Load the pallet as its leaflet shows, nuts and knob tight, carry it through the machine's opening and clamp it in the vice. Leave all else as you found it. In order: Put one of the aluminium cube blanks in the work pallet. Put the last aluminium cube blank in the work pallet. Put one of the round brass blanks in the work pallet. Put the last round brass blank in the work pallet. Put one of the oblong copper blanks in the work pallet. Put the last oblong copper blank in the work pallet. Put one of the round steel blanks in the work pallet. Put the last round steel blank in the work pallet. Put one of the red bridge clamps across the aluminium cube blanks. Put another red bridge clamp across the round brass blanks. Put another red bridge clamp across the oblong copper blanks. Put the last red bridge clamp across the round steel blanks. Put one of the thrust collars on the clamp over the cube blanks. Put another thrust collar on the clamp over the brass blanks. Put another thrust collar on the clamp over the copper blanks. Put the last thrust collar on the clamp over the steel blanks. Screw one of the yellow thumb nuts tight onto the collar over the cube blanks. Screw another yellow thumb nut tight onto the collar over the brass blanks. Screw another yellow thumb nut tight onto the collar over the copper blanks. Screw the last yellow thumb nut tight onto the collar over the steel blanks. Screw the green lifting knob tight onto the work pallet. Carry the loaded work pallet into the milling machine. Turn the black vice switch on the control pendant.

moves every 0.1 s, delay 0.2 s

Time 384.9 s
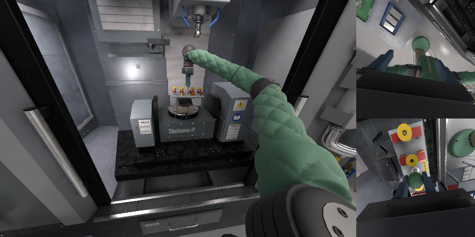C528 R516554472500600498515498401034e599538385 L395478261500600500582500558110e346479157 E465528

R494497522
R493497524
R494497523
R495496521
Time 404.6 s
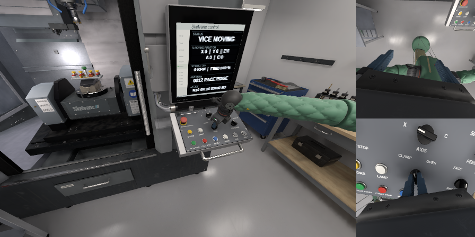C533 R553609391490593535574483566009e670552313 L429475313500600500600500506110e334476251 E497533

R499499499500500500500
R499499499500500500518
hold
hold
R500499499
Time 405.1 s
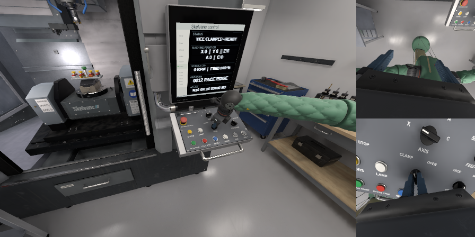C533 R553609392490593535572483567024e669552313 L429475313500600500600500506110e334476251 E497533

R500497498
R501486493
R503474487501500500522e503489495
R506467479
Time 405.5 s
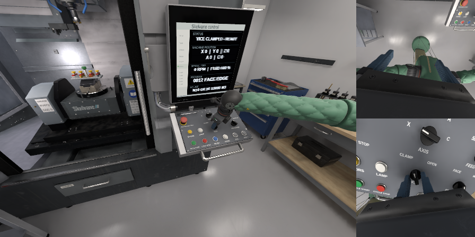C533 R553608391490593534572483567027e669552313 L429475313500600500600500506110e334476251 E497533

R507467472500500500531
R509468466
R509469463499500500539
R510469462
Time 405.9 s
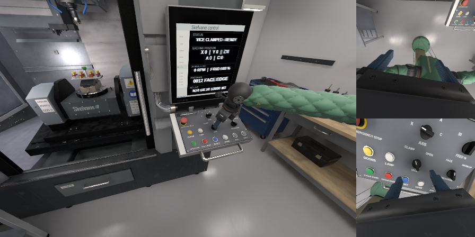C533 R556594380490593535572482567080e675547305 L429476313500600500600500506110e334476251 E497533

R509471464
R505481477e506495489
Re500495499
hold
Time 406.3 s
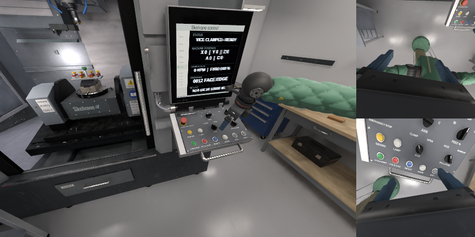C533 R560583366490593535572482567110e679545296 L429476313500600500600500506110e334476252 E497533

R499499500
hold
hold
hold
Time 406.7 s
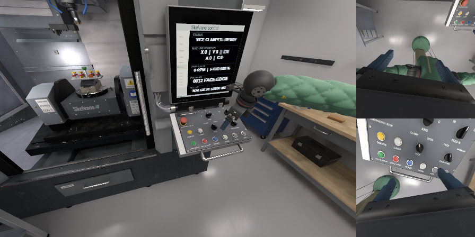C533 R560583366490593534572483567110e679544296 L429476313500600500600500506110e334476251 E497533

hold
hold
hold
hold
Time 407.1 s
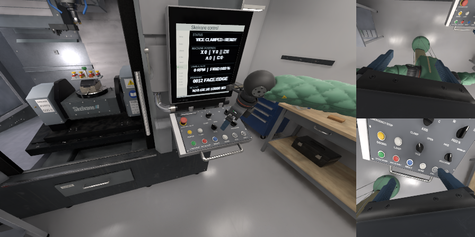C533 R560583366490593534572483567110e679544296 L429476313500600500600500506110e334476251 E497533

hold
hold
hold
hold
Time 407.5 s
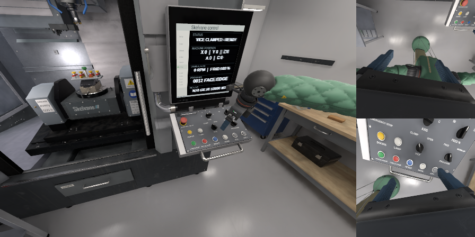C533 R560583366490593534572483567110e679544296 L429476313500600500600500506110e334476251 E497533

hold
hold
